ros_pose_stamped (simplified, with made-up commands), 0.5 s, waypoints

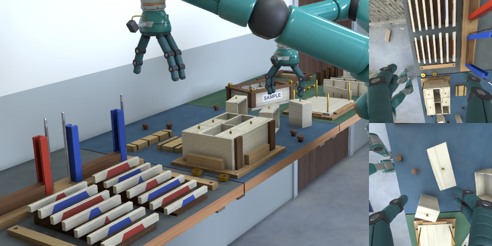R 445 -286 138, 1 0 -100, 96 -27 0, 90, tips 0 -54 146, 12 53 147, -12 53 147. L 621 364 327, 0 0 -100, 91 -41 0, 126, tips 0 75 145, 12 -74 147, -12 -74 147. Base. Camera 24 1688 598, 36 -89 -27, -93 -36 -5
right_pose: {position: {x: 0.4447, y: -0.2858, z: 0.1384}, orientation: {x: -0.798, y: -0.603, z: -0.004, w: 0.000}}
right_gripper: {position: 0.0900}
right_thumb: {thumb_x: 0.0000, thumb_y: -0.0542, thumb_z: 0.1456}
right_index: {index_x: 0.0115, index_y: 0.0528, index_z: 0.1468}
right_middle: {middle_x: -0.0115, middle_y: 0.0531, middle_z: 0.1469}
left_pose: {position: {x: 0.6206, y: 0.3638, z: 0.3273}, orientation: {x: -0.839, y: -0.544, z: 0.000, w: 0.002}}
left_gripper: {position: 0.1261}
left_thumb: {thumb_x: 0.0000, thumb_y: 0.0751, thumb_z: 0.1454}
left_index: {index_x: 0.0115, index_y: -0.0740, index_z: 0.1466}
left_middle: {middle_x: -0.0115, middle_y: -0.0740, middle_z: 0.1466}
base: {forward: 0.0000, left: 0.0000, turn_left: 0.000}

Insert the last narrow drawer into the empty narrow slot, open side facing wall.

right_pose: {position: {x: 0.4095, y: -0.3565, z: 0.1263}, orientation: {x: -0.891, y: -0.453, z: -0.003, w: 0.001}}
right_gripper: {position: 0.0907}
right_thumb: {thumb_x: 0.0000, thumb_y: -0.0545, thumb_z: 0.1456}
right_index: {index_x: 0.0115, index_y: 0.0531, index_z: 0.1468}
right_middle: {middle_x: -0.0115, middle_y: 0.0531, middle_z: 0.1468}
left_pose: {position: {x: 0.6206, y: 0.3637, z: 0.3280}, orientation: {x: -0.839, y: -0.544, z: -0.001, w: 0.002}}
base: {forward: 0.0001, left: -0.0001, turn_left: 0.000}
